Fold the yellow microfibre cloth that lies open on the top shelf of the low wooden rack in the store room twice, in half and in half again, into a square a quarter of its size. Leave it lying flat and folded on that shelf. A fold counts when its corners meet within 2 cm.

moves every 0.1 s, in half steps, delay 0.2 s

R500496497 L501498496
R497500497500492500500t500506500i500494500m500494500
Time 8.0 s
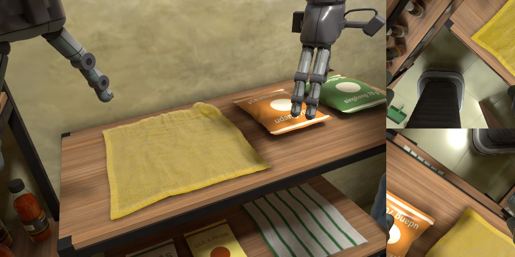C532 R551556370500600500448500415126t500425646i512574647m488574647e636461354 L461534320500600500552500585126t500575645i512426647m488426647e457513231

R494506498500478500500t500512500i500489500m500489500
R494506498500478500500t500511500i500489500m500489500
R497502497500488500500t500509499i500490499m500490499
Rt500507500i500489500m500489500
Rt500506500i500489500m500489500
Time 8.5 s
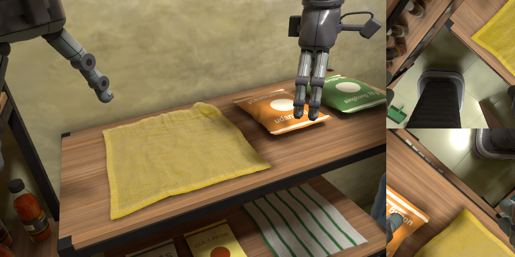C532 R549558370500600499459500409106t500438646i512560647m488560647e635464356 L461534320500600500552500585126t500575645i512426647m488426647e457513231

Rt500506500i500488500m500488500
Rt500506500i500489500m500489500
Rt500507500i500489500m500489500
R502494494t500508500i500488500m500488500
Rt500509500i500488500m500488500 L501496498
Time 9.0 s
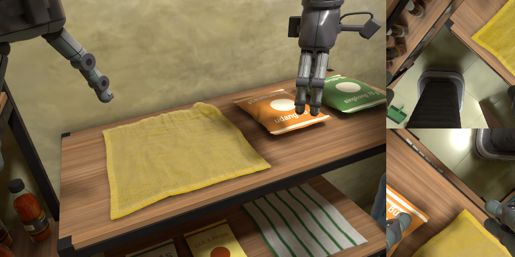C532 R549558370500600500459500409079t500448646i512544647m488544647e635464356 L461534320500600500552500585126t500575645i512426647m488426647e457513231

Rt500509500i500488500m500488500
Rt500509500i500488500m500488500
Rt500509500i500495500m500495500
Rt500512500i500494500m500494500
Rt500512500
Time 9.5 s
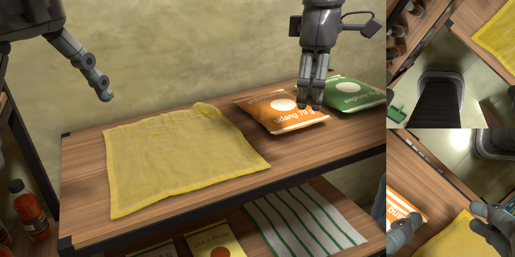C532 R549558370500600499459500409049t500461646i512527647m488527647e636463356 L461534320500600500552500585126t500575645i512426647m488426647e457513231

Rt500506500i500498500m500498500
R501496498502498501500t500506498i500494498m500494498
R503498500502494501500t500503500i500499500m500499500
R503502503499488502500t500504499i500498499m500498499e505518507
R505506507499480502500t500509498i500494499m500494499e509530511
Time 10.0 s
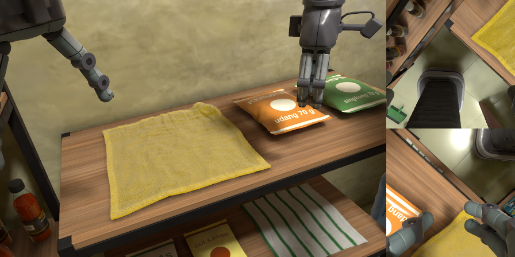C532 R550558370500600500461500408031t500473645i512522646m488522646e636463356 L461534320500600500552500585126t500575645i512426647m488426647e457513231

R505510510499474504500t500501500i500501500m500501500e514536512
R504512511499466504500t500499501e515542513
R502516510499458504500i500504501m500504501e514548515
R501524508499450504500e511558518
R498526509498444506500e511562518
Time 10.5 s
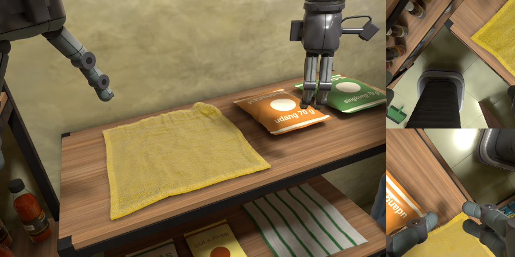C532 R550561373497600498486497401029t500476645i512522646m488522646e640472358 L461534320500600500552500585126t500575645i512426647m488426647e457513231

R493530505498438506500e506568521
R487534502500436506500e500568521
R480536499502428507500e490572523
R473538495503424505500e483570525
R470534492503422505500e476564524
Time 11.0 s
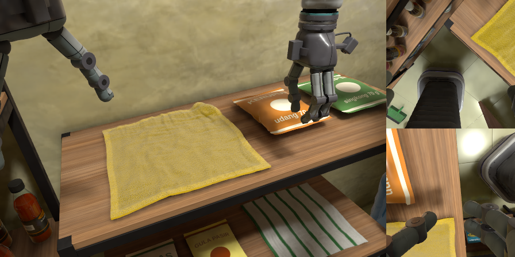C532 R547570375494600494542497409030t500476646i512523646m488523646e641489363 L461534320500600500552500585126t500575645i512426647m488426647e457513231

R467532490505422504500e469562526
R461530487505420504500
R458526488506420502500 L501496496
R459526486507422501500
R461520487507428501500e452534522
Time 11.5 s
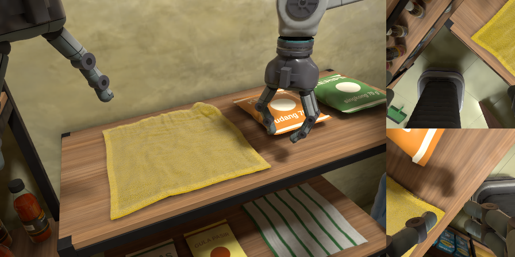C532 R538580373495600493591501459030t500476646i512523646m488523646e633503369 L461534320500600500552500585126t500575645i512426647m488426647e457513231

R462514489507434501500e453526518
R464508493508440499500e454520516
R471508491507448498500e460518513
R475504492507456498500e467510511
R481502494506466500500e472506508
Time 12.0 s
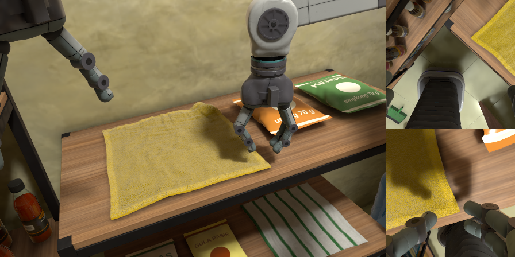C532 R528584371499600497599502516030t500476646i512523647m488523647e622510373 L461534320500600500552500585126t500575645i512426647m488426647e457513231

R485500495504476498500e481502507
R494498498501486498500e489504504
hold
hold
hold
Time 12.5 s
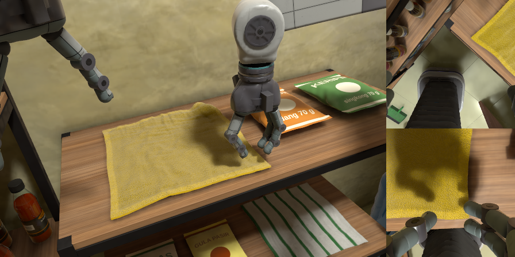C532 R525585371500600500593500535030t500476646i512523647m488523647e618511374 L461534320500600500552500585126t500575645i512426647m488426647e457513231

hold
R500500497
R500506497502500501500
R498510499
R498508499
R498508499
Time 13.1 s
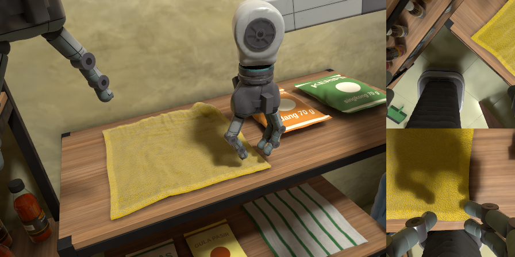C532 R525587371500600500594500535030t500476646i512523646m488523646e617511374 L461534320500600500552500585126t500575645i512426647m488426647e457513231

R498508499
R500508500
R500506500
R500504497
R501504496
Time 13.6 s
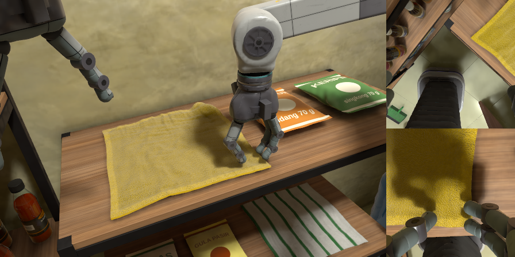C532 R524589371500600500594500535030t500476646i512523646m488523646e617512375 L461534320500600500552500585126t500575645i512426647m488426647e457513231

R501504496
R501504498
R501504498
R500504497
R501504496
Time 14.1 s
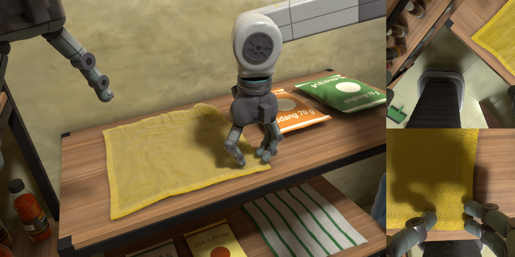C532 R524591371500600500594500535030t500476646i512523646m488523646e616512375 L461534320500600500552500585126t500575645i512426647m488426647e457513231

R500504497
R501504498
R501504498
R501496498
hold
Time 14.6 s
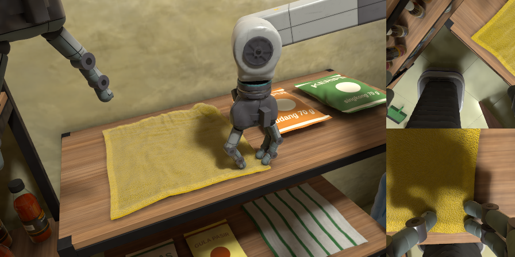C532 R524593371500600500594500535030t500476645i512523646m488523646e616513375 L461534320500600500552500585126t500575645i512426647m488426647e457513231

hold
hold
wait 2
R500498497t500505500i500496500m500496500
R498500496
R497500495t500505500i500495500m500495500
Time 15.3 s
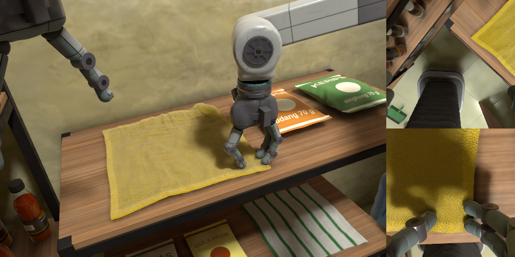C532 R524592371500600500594500535030t500476646i512523646m488523646e616513375 L461534320500600500552500585126t500575645i512426647m488426647e457513231

R497502495t500505500i500495500m500495500
R495502496t500505500
Rt500505500i500496500m500496500
R497502497t500505500i500496500m500496500
R497502497t500505500i500496500m500496500
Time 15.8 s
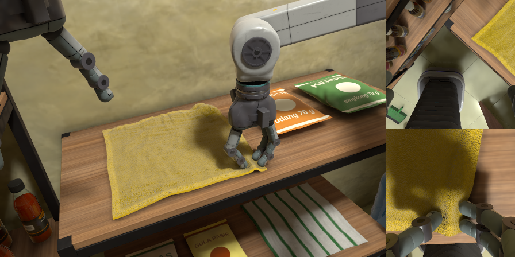C532 R523593371500600500594500535016t500483646i512516646m488516646e615513375 L461534320500600500552500585126t500575645i512426647m488426647e457513231

R498502496t500505500i500496500m500496500
R498502496t500505500i500496500m500496500
R498502496t500505500i500496501m500496501
R497502497t500505500i500496500m500496500
R497502497t500505500i500495500m500495500
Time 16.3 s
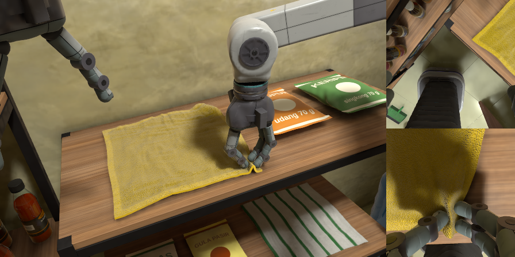C532 R522593370499600500594500535004t500490646i512511646m488511646e614514375 L461534320500600500552500585126t500575645i512426647m488426647e457513231

R497502497i500494500m500494500
R497504497t500501499
R495504496t500507497i500494498m500494498
R497502495t500517492i500488494m500488494
Rt500524487i500482491m500483491
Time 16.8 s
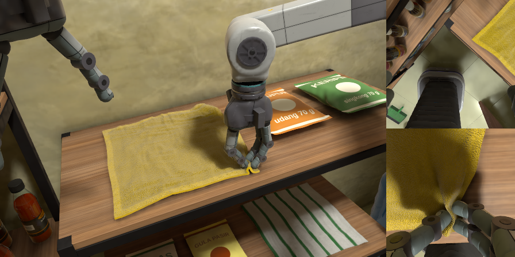C532 R521592370500600500594500535000t500491647i512509648m488508648e613514375 L461534320500600500552500585126t500575645i512426647m488426647e457513231

Rt500525486i500481491m500481491
Ri500481491m500481491
hold
hold
R498488496
R492470493
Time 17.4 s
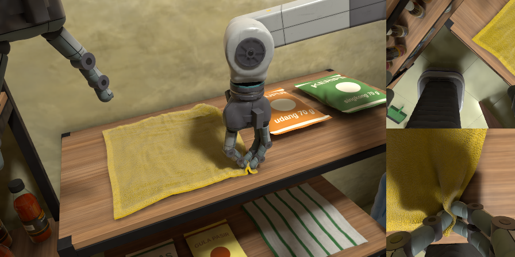C532 R521592370500600500594500535000t500493646i512508647m488508647e613514375 L461534320500600500552500585126t500575645i512426647m488426647e457513231

R481440489500500503500
R466414484499500504500
R451412477499500504500
R437422472498500506500
R425436467496500507500
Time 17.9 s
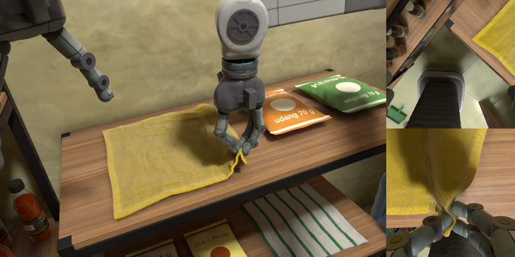C532 R514577367497600500594503535000t500493646i512508647m488508647e609513376 L461534320500600500552500585126t500575645i512426647m488426647e457513231

R417448465495500509500
R412466461497498510500
R409480459497498510500
R409502459498500509500e419512493
R414524463498500509500
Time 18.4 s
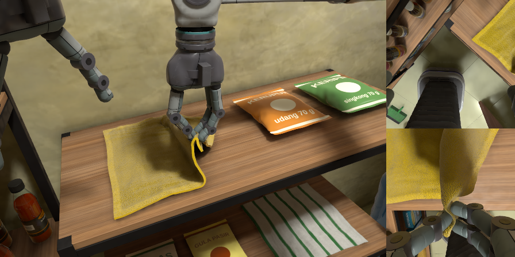C532 R492566359490599496593511536000t500493646i512508647m488508647e590515377 L461534320500600500552500585126t500575645i512426647m488426647e457513231

R421546466497500510500
R430562471497500510500
R450568481
R468568488500500506500
R484550497
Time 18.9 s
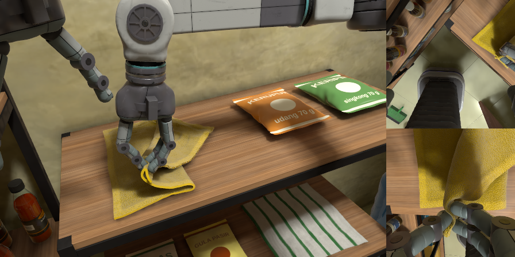C532 R473577352484598493592518535000t500493646i512508647m488508647e576520375 L461534320500600500552500585126t500575645i512426647m488426647e457513231

R493532499
hold
R501502496499500502500
hold
hold
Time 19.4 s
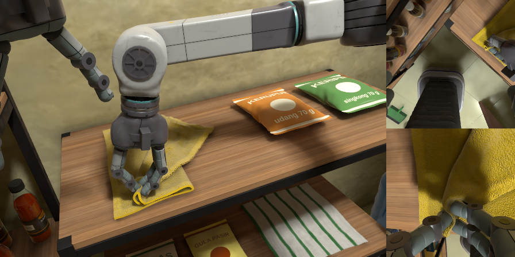C532 R469587351482598493592520535000t500493646i512508647m488508647e573525372 L461534320500600500552500585126t500575645i512426647m488426647e457513231

hold
Ri500482491m500482491
Rt500515491i500490494m500490494
Rt500497497i500504498m500504498
Rt500485500i500514500m500514500
Rt500482501i500515501m500516501
Rt500485501i500512501
Rt500494500i500505500m500505500
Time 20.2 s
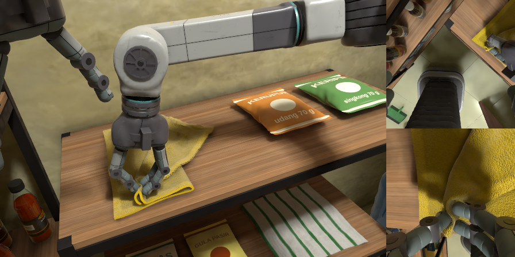C532 R470587351481598493591520535013t500485645i512515646m488515646e573525372 L461534320500600500552500585126t500575645i512426647m488426647e457513231

hold
Rt500501500
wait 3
R501490498
R500454497
R500420497
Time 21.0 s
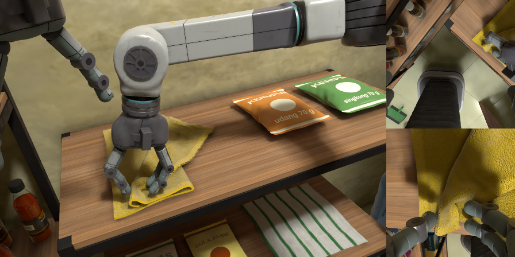C532 R470587351481598493591520535030t500476646i512523647m488523646e573525373 L461534320500600500552500585126t500575645i512426647m488426647e457513231

R500432497
hold
R503496497
hold
R500496500
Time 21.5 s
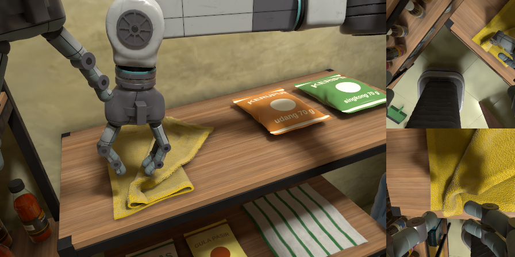C532 R470576351481598493591520535030t500476646i512523647m488523646e573521373 L461534320500600500552500585126t500575645i512426647m488426647e457513231

R504498520501508498500
R514504567501528496500e511506502
R531512630501554490500e524516502
R559520677499576483500e533522502
R592528700499588480500e540522503
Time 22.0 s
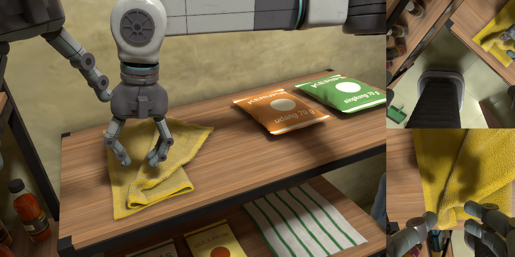C532 R472578365484599496597517517030t500476646i512523647m488523646e576522374 L461534320500600500552500585126t500575645i512426647m488426647e457513231

R609530680499584480500e538518501
R607524645499572480500e531514500
R574512582500546487500e516508500
R532504530500520494500
R507496504501504498500
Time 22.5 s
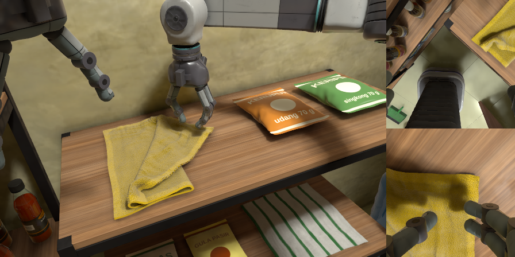C532 R497585406499600499588500453030t500476646i512523647m488523646e586526375 L461534320500600500552500585126t500575645i512426647m488426647e457513231

hold
hold
R501516496
R501532496
R502536494
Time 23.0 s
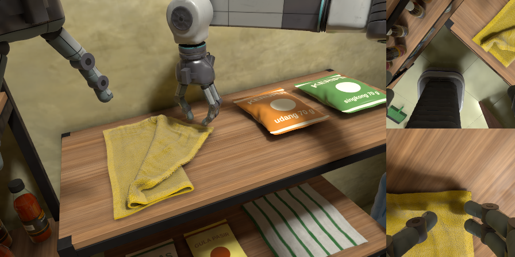C532 R498586407500600500587500451030t500476646i512523647m488523646e586526374 L461534320500600500552500585126t500575645i512426647m488426647e457513231

R501528496
R501514496
hold
hold
R500500497t500505500i500495500m500496500
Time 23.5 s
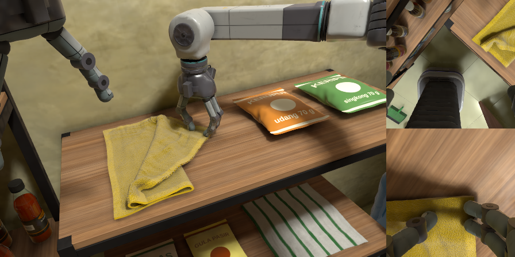C532 R498592407500600500587500452030t500476646i512523647m488523646e586529374 L461534320500600500552500585126t500575645i512426647m488426647e457513231

R498500499
R497502500t500505500i500495500m500496500
R497502500t500505500i500495500m500496500
R497502500t500505500i500495500m500496500
R497502500t500505500i500495500m500496500
Rt500505500i500495500m500496500
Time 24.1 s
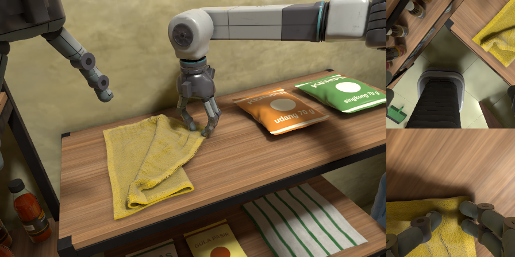C532 R497593407500600500587500452018t500482646i512517646m488518646e585529374 L461534320500600500552500585126t500575645i512426647m488426647e457513231

R498502499t500505500i500496500m500496500
R497502500t500505500i500496500m500496500
R497502500t500505500i500496500m500496500
R498502499t500505500i500496500m500496500
R498502499t500505500i500496500m500496500
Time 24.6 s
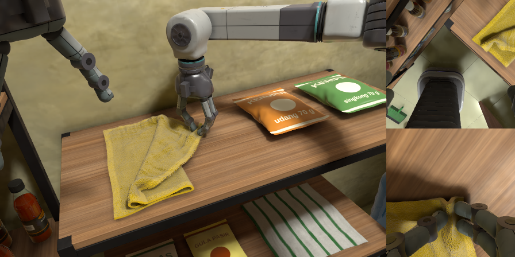C532 R496593408500600500587500451005t500490645i512511646m488513646e584529373 L461534320500600500552500585126t500575645i512426647m488426647e457513231

R497502500t500505500i500495500m500496500
R497502500501498498500t500500499i500494500m500495500
R497502500t500499499i500499499
R497504500m500494499
R497502500m500494499
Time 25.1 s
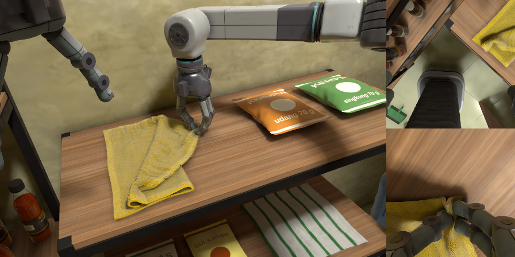C532 R495592408500600500588500452001t500491646i512509648m488510647e582529373 L461534320500600500552500585126t500575645i512426647m488426647e457513231

Ri500499500m500499500
Rt500509496i500492497m500493497
Rt500517492i500486495m500487494
Rt500522488i500483492m500483491
hold
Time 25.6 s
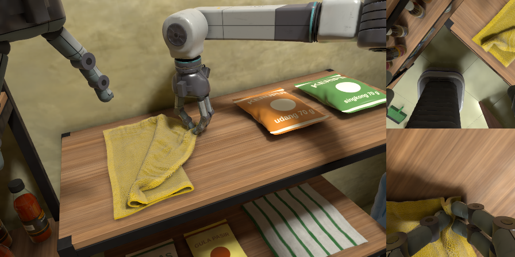C532 R495593409500600500588500452000t500492645i512507646m488507647e582529373 L461534320500600500552500585126t500575645i512426647m488426647e457513231

Ri500484492
R500494497502500501500
R497480497502498501500
R483456498503494503500
R469426500505488507500
R454418498509482508500
R447432497513476509500
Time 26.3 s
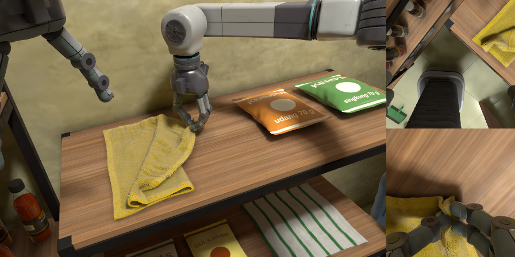C532 R492587409499600502589502455000t500492645i512507646m488507646e581526374 L461534320500600500552500585126t500575645i512426647m488426647e457513231

R440450496515472510500
R435460499516470512500
R433470501516470512500
R435478499516470512500
R440488496518470510500
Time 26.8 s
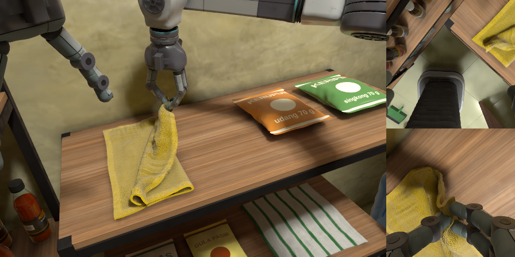C532 R476573410488599512597514478000t500492645i512507646m488507646e572522373 L461534320500600500552500585126t500575645i512426647m488426647e457513231

R446496498520470507500
R452504498520470507500
R456512499520470507500
R458524506519470506500
R456534515520470504500
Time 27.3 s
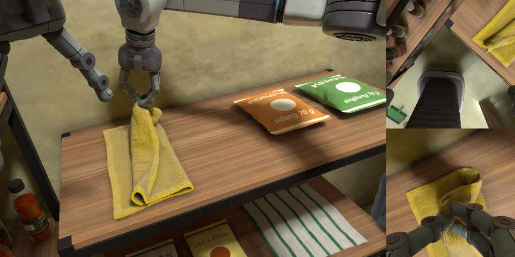C532 R461572410476594523597522508000t500492645i512507646m488506646e566522371 L461534320500600500552500585126t500575645i512426647m488426647e457513231

R458544522519474503500
R464554527514480502500
R472550526509486502500
R484532518504492501500
R492514509504496501500
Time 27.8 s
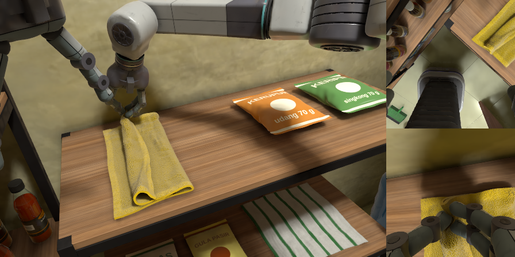C532 R450584416468590530592521533000t500492645i512507646m488506646e557526366 L461534320500600500552500585126t500575645i512426647m488426647e457513231

hold
hold
hold
R503496497
R505490494
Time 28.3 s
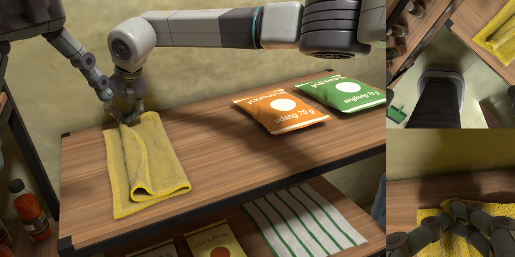C532 R448587418467589531591521536000t500492645i512507646m488506646e555526365 L461534320500600500552500585126t500575645i512426647m488426647e457513231

R509480489
R520464483
R538444474
R553434472
R566436475498500499500
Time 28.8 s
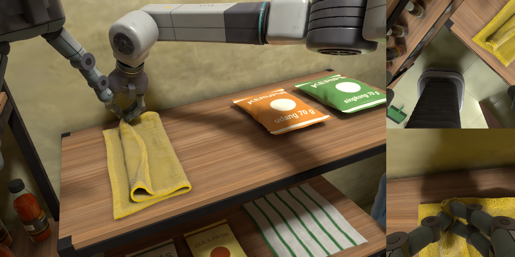C532 R452581416467589531591521536000t500492645i512507646m488506646e562525369 L461534320500600500552500585126t500575645i512426647m488426647e457513231

R568450482
R569464491
R556480496
R540488500
R521492500
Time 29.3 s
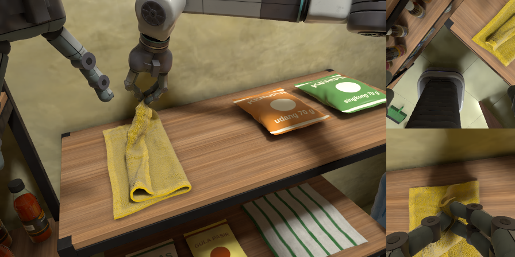C532 R469570412467589531591521535000t500492645i512507646m488506646e580522375 L461534320500600500552500585126t500575645i512426647m488426647e457513231

hold
hold
hold
hold
hold
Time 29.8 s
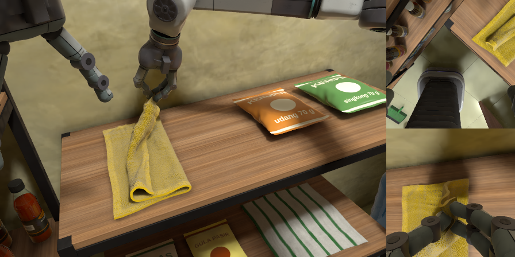C532 R471570413468590531591521535000t500492645i512507646m488506646e583521375 L461534320500600500552500585126t500575645i512426647m488426647e457513231

hold
R490498497
R474502493
R450514494502502501500
R432524497
R425536504
R433544514
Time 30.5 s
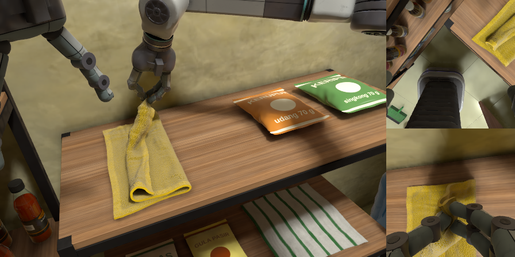C532 R464572412467589531591521535000t500492645i512507646m488506646e573523373 L461534320500600500552500585126t500575645i512426647m488426647e457513231

R450550521
R466546521
R481534516
R492518509
R499506504
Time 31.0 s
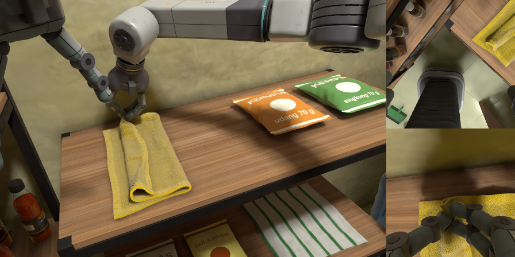C532 R450585417468590531591521534000t500492645i512507646m488506646e557526366 L461534320500600500552500585126t500575645i512426647m488426647e457513231

hold
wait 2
Rt500517490i500488494m500488494
Rt500502496i500501498m500501498
Rt500484500i500517500m500517500
Rt500478501i500520501m500520501
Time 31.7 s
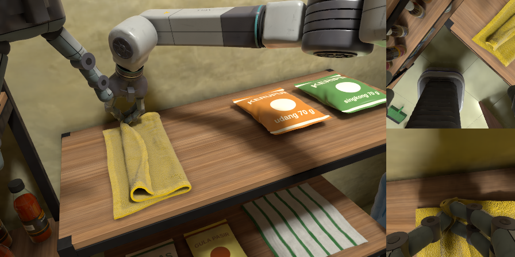C532 R449587418467589531591521535000t500492645i512507646m488506646e556526366 L461534320500600500552500585126t500575645i512426647m488426647e457513231

Rt500478502i500521502m500521502
R501496496t500489501i500511501m500511501
Rt500497500
Ri500501500
hold
